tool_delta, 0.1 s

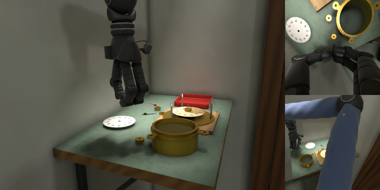R -48 155 553, 0 100 0, 52 0 -86, 2, tips 0 -12 157, 15 12 161, -15 12 161. Base. Camera 279, -1 23 97, 100 3 0

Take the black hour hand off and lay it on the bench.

R478505539500500545498t500503499i500497498m500497498 B500500500
